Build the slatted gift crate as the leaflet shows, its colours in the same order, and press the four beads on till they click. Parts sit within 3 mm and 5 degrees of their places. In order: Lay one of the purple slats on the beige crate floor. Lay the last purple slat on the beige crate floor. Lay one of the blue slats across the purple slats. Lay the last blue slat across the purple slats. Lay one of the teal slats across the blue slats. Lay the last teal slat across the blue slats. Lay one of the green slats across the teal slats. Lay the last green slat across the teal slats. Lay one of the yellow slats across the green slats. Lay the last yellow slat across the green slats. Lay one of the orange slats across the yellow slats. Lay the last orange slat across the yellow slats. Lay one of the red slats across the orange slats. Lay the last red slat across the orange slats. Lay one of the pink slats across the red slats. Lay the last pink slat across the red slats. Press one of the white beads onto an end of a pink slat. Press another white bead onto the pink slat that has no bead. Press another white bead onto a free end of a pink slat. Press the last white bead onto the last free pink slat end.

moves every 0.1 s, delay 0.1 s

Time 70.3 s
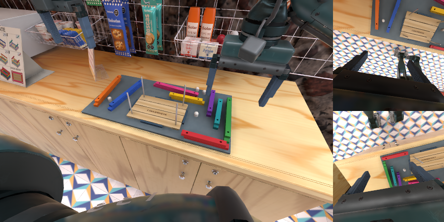C544 R537554319500600499406500534110e595529282 L432537360499600500594501466110e395492295 E520544

hold
B500501501
B501503502
B503507504
B505511507
B506514510
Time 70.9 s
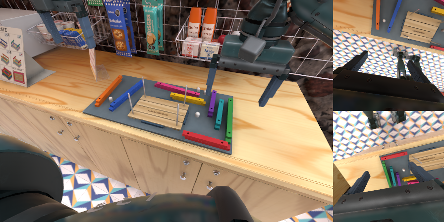C544 R537554319500600499406500534110e595529282 L432537360499600500594501466110e395492295 E520544

B508517512
B509520513
B510524515
B511526517
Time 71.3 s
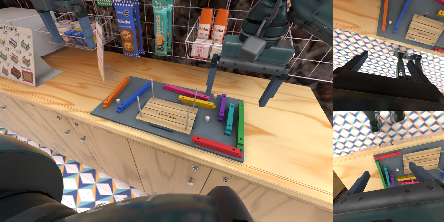C544 R537554319500600499406500534110e595529282 L432537360499600500594501466110e395492295 E520544

B512529520
B513531521
B513533522
B514534523
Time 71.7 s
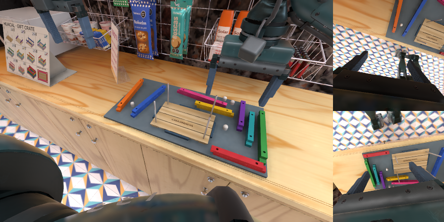C544 R537554319500600499406500534110e595529282 L432537360499600500594501466110e395492295 E520544

B515536524
B516538525
B516539526
B516539526
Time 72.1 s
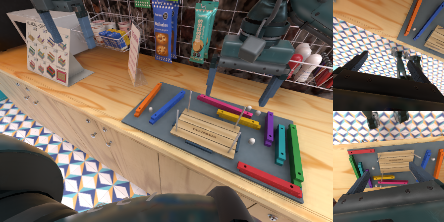C544 R537554319500600499406500534110e595529282 L432537360499600500594501466110e395492295 E520544

B516539526
B516539526
B516539526
B516539526
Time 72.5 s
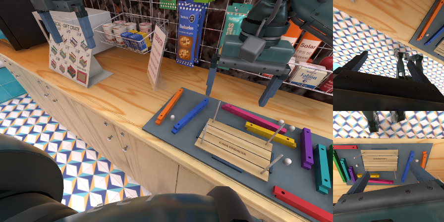C544 R537554319500600499406500534110e595529282 L432537360499600500594501466110e395492295 E520544

B516538525
B515536524
B514534523
B513532522
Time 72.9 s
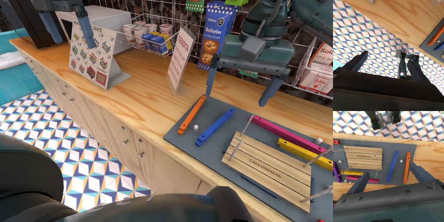C544 R537554319500600499406501534110e595529281 L432537360499600500594501466110e395492295 E520544

B513531521
B512528519
B511525517
B509523515
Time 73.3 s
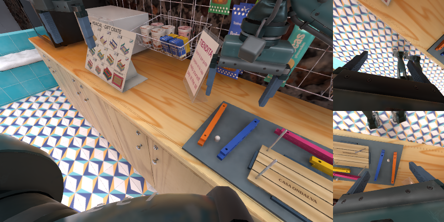C544 R537554319500600499406501534110e595529281 L432537360499600500594501466110e396492295 E520544

B508520513
B507516511
B506513509
B504510506
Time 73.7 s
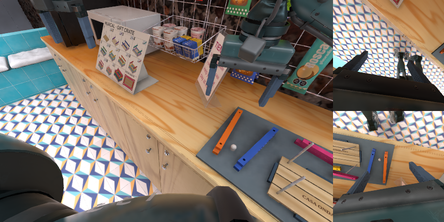C544 R537554319500600499406501534110e596529281 L432537360499600500594500466110e396492295 E520544

B503506504
hold
hold
hold
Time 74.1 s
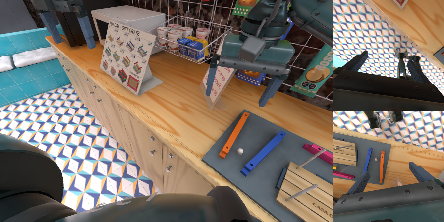C544 R537554319500600499406501534110e595529281 L432537360499600500594501466110e396492295 E520544

hold
hold
hold
hold
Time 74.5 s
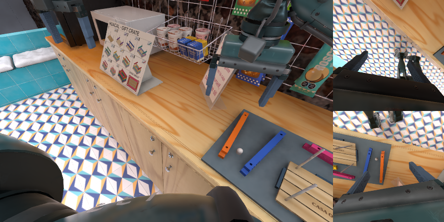C544 R537554319500600499406500534110e595529282 L432537360499600500594501466110e395492295 E520544

E495500
E476501
E444502
E410502
E383503
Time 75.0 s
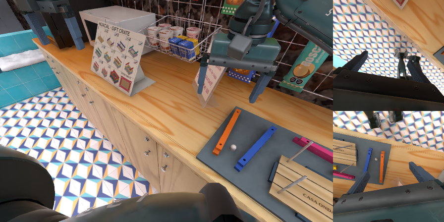C544 R529554323500600499403500526110e590529290 L421537353499600500597501474110e390492286 E515544

E368503
E367504
E382503
E411503
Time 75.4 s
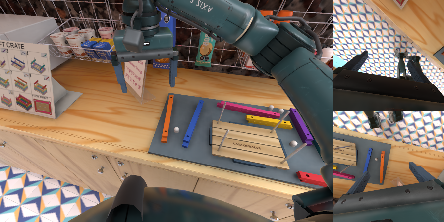C545 R479554327501600499404500473110e548528329 L370537298499600499596501527110e378492224 E484545

E447501
hold
hold
hold
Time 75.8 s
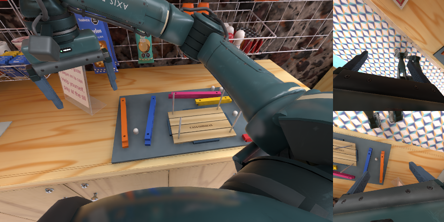C546 R451554317501600499416500445110e516528340 L356536257500600499584501555110e386492189 E467546

hold
hold
hold
R508503505500507500460e513496504
R519507510500515500460e525491507
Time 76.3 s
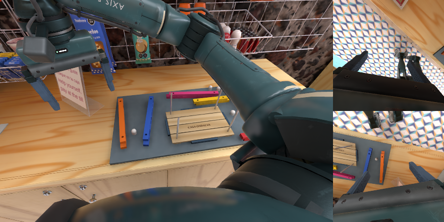C546 R451554316501600499416500445110e515528340 L355536255500600499583501555110e386492188 E466546

R532511517500524500460e544488510
R541514523500532500460e556483508
R545514525500536501460e562483504
R546513525499537501460e558492500
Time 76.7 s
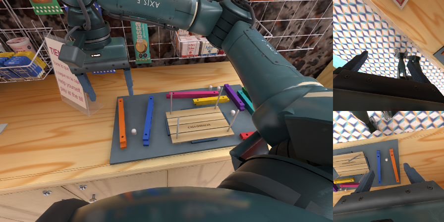C546 R466559325501600500401501483077e533523344 L355536255500600499583501555110e386491187 E466546

R546513526499537500462
R547513527500537500500
R547512526500537500500
R547510526499538500500
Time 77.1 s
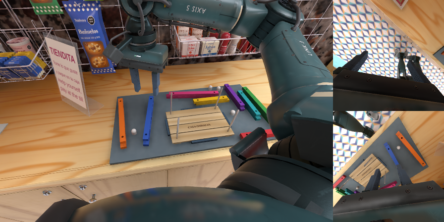C546 R486565336499600499408500538041e557523343 L355536255500600499583501555110e386492187 E466546

R546509526500537499500
R547509526500537499500
R547508526500537500500
R547506526500538500500e536506479
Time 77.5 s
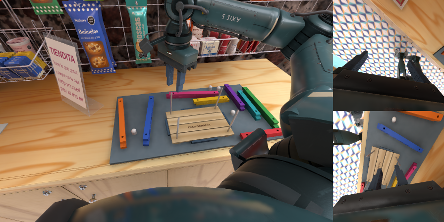C546 R506569347499600499443500582034e578528337 L355536255500600499583501555110e386491187 E466546

R547505526500538500500
R547504526500537500500
R547505526500537499500
R547504526500538499500
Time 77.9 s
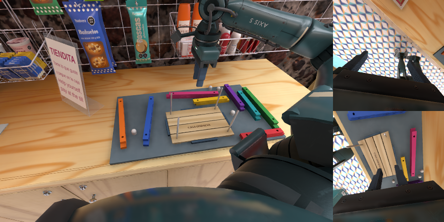C546 R527571359499600499497500600034e592532327 L355537255500600499583501555110e386492187 E466546

R547504526500538500500
R547504526500537500500
R547504526500537500500
R547505526500537499500
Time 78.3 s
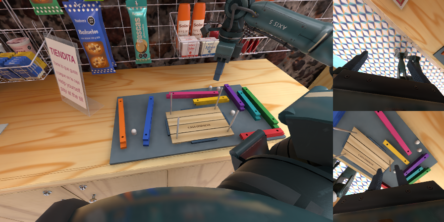C546 R547573370499600500551501586034e600534320 L355537255500600499583501555110e386492187 E466546

R546509526500537499500
R545515525500535500500
R542526523500533500500
R537533521500530499500
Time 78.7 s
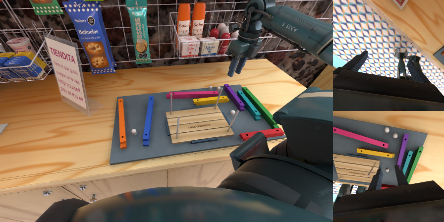C546 R567578381499600499589501546034e603536316 L355537255500600499583501555110e386492187 E466546

R529530517501523499500
R519522512501516500500
R509512506501508500500
hold
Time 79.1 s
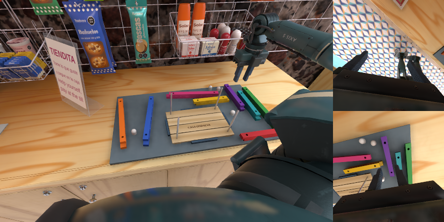C546 R579590387500600499599500516034e603536316 L355537255500600499583501555110e386492187 E466546

hold
hold
R500510500500500500494
R499523500
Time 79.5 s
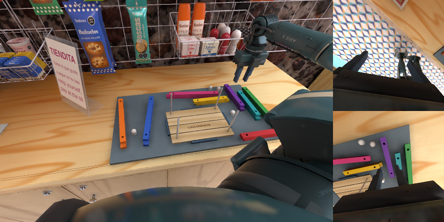C546 R579590388500600500599500516034e603536316 L355537255500600499583501555110e386492187 E466546

R499537501
R498544501
R499535501
R499520501
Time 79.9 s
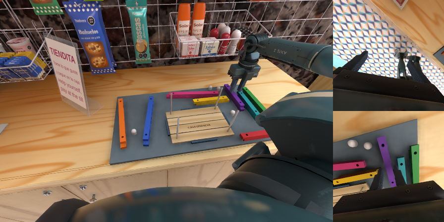C546 R578606388500600500599500516028e602538317 L355537255500600499583501555110e386492187 E466546

R500509500
R500504500500500500472
R500502500
hold
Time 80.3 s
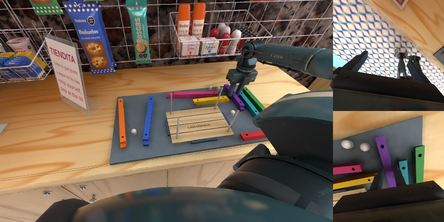C546 R578610388500600500599500516028e602538318 L355537255500600499583501555110e386492187 E466546

hold
hold
hold
hold
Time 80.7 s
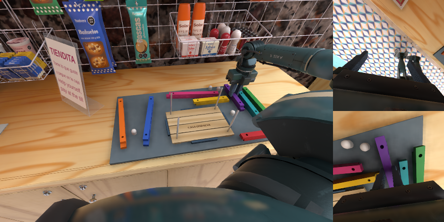C546 R578611388500600500599500516019e602538318 L355537255500600499583501555110e386492187 E466546

hold
R500497499
R498486496
R493474490
R485463476
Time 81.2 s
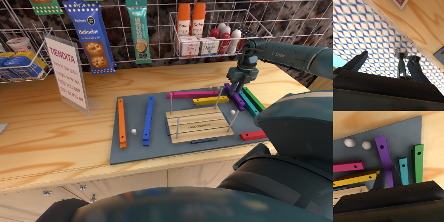C546 R577606387500600500599500516019e602538317 L355537255500600499583501555110e386492187 E466546

R477457463
R473454456e514500479
R471456455e510504483 Le500502501
R470461454
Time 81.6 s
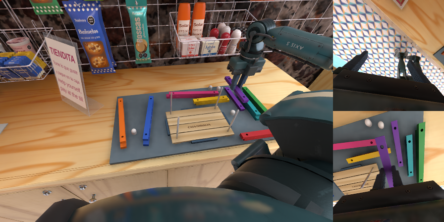C546 R567587371500600501599500516019e608536309 L355536255500600499583501555110e386491188 E466546

R470469454
R474486460
R480500469
R489504483
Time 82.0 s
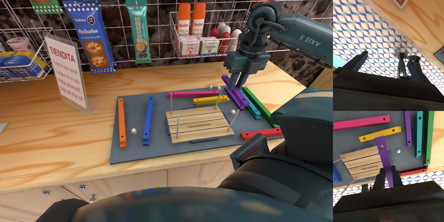C546 R556577353500600500599500516019e611537304 L355536255500600499583501555110e386491188 E466546

R496502494
hold
hold
R499503500
R498505500500499500500
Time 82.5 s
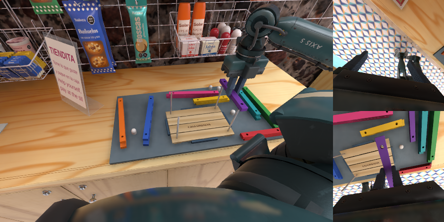C546 R554578350500600500599500516019e611537303 L355536255500600499583501555110e386491188 E466546

R499506500
R500507501
R500508501
R500512500
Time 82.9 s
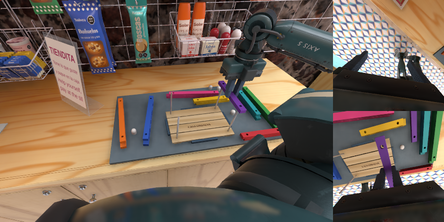C546 R554580350500600499599500517019e611537303 L355536255500600499583501555110e386491188 E466546

R500521500
R500531500
R500539501e501503499 Le499500500
R500543500
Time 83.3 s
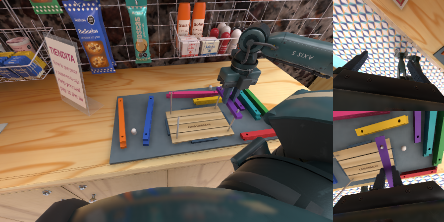C546 R554589350500600499599500516019e612537302 L355536255500600499583501555110e386491188 E466546

R499539501
R500532500
R500521500
R500513500
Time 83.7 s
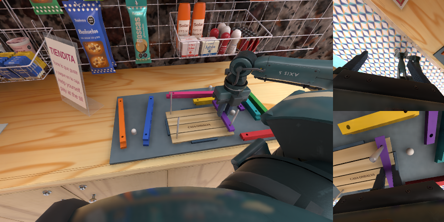C546 R554607350500600499599500516019e611537304 L355536255500600499583501555110e386492187 E466546

R500506500
R500502500
hold
hold
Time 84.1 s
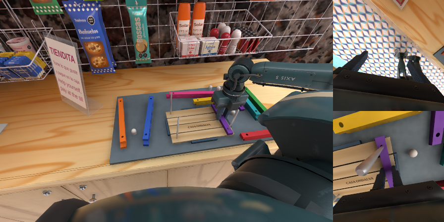C546 R554610350500600500599500516019e611537304 L355536255500600499583501555110e386492187 E466546

R500500500500500500515
R500500500500500500509
hold
hold
R500497500500500500506
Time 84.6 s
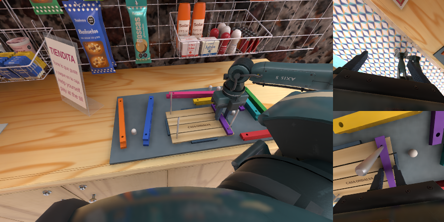C546 R554610350500600500599500516028e611537304 L355536255500600499583501555110e386492187 E466546

R501483501
R503466504
R507450510
R511441516
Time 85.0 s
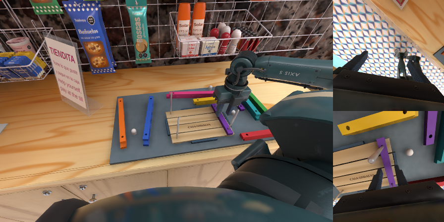C546 R554603351500600500599500516034e612537303 L355536255500600499583501555110e386492187 E466546

R514440521
R517448525
R523476534
R528507543
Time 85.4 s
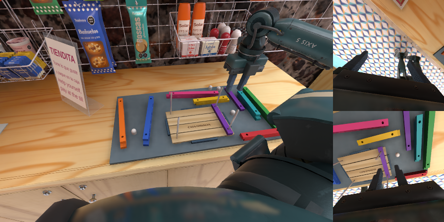C546 R560578360500600500599500516034e611537305 L355536255500600499583501555110e386492188 E466546

R531528549
R531535549
R528533542
R521525531
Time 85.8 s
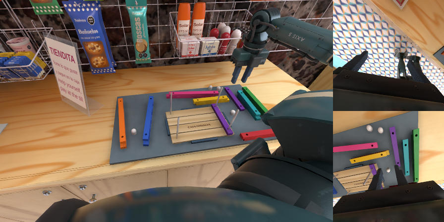C546 R572586379499600499599501516034e606536312 L355536255500600499583501555110e386492187 E466546

R512515517
hold
hold
hold
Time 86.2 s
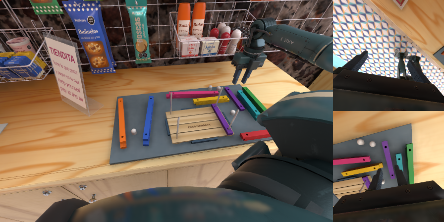C546 R578593388500600499599501516034e603537316 L355536255500600499583501555110e386492187 E466546

R501511498500500500494
R501523496
R501537495
R501545495
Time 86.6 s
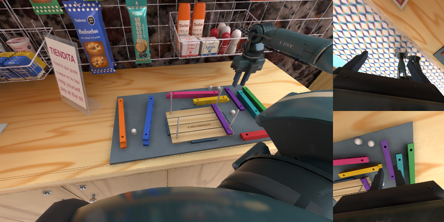C546 R578597387500600499599500516028e603537316 L355536255500600499583501555110e386492187 E466546

R501536496
R500521498
R500510500
R500505500500501500472
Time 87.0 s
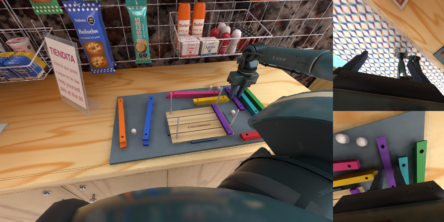C546 R579612385500600499599500516028e603538316 L355536255500600499583501555110e386492187 E466546

hold
hold
hold
R500497500
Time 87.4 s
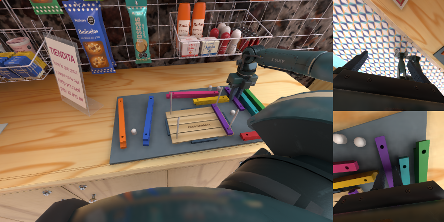C546 R579614385500600499599500516019e603538316 L355536255500600499583501555110e386492187 E466546

R497486498
R491472495
R481457489
R471446483
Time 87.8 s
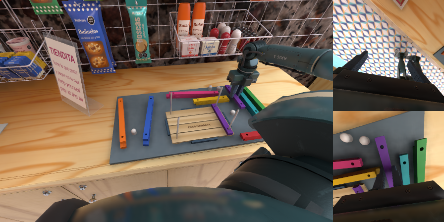C546 R577608384500600500599500516019e604538315 L355536255500600499583501555110e386492187 E466546

R466443479
R462445478
R458455476
R453467473
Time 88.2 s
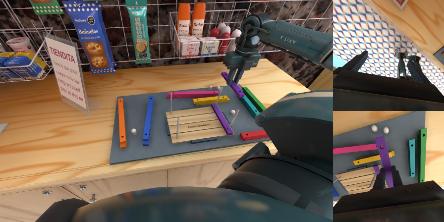C546 R563584376500600500599500516019e605536313 L355536255500600499583501555110e386492188 E466546

R446483469
R440497466
R438504465e480498522 Le500500500
R437506464
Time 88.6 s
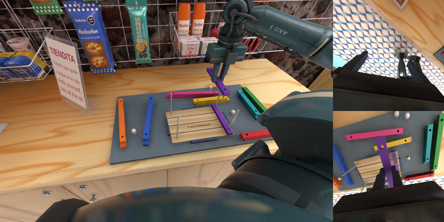C546 R541575363500600500599500516019e600536320 L355536255500600499583501555110e386492188 E466546

R437505465
R439506465
R451504471
R465503480
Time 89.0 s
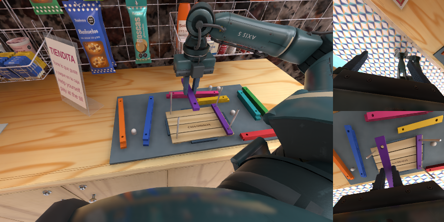C546 R514577348501600500599500516019e586535332 L355536255500600499583501555110e386492188 E466546

R481501490500500501500
hold
R500500499
hold
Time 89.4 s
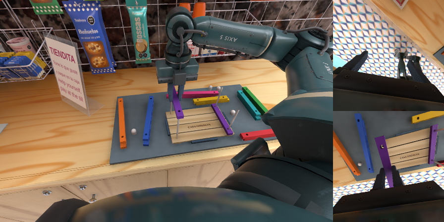C546 R504578342500600500599500516019e579535337 L355536255500600499583501555110e386492187 E466546

R500501500
R500503500500499500500
R500505500
R500506500
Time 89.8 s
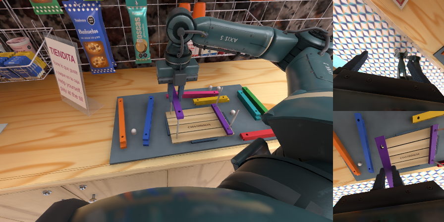C546 R504578342500600500599500516019e579536336 L355536255500600499583501555110e386492187 E466546

R500507500
R500509500
R500513500
R500522500e502503499
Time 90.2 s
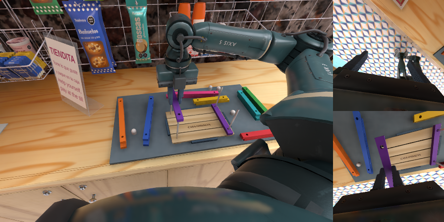C546 R504582342500600500599500516019e579537336 L355536255500600499583501555110e386492187 E466546

R500531500
R500539500
R500543500
R500539501
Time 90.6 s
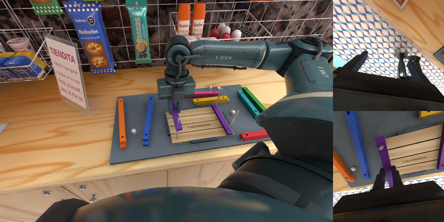C546 R504595342500600500599500516019e580540336 L355536255500600499583501555110e386492187 E466546

R500531501
R500522500
R500514500
R500507500
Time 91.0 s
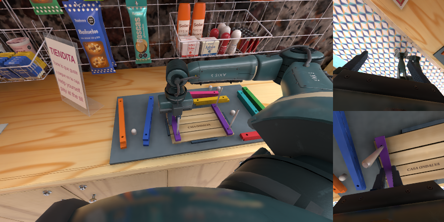C546 R505609342500600500599500517019e579545336 L355536255500600499583501555110e386492187 E466546

hold
hold
R500500500500500500514
R500500500500500500509
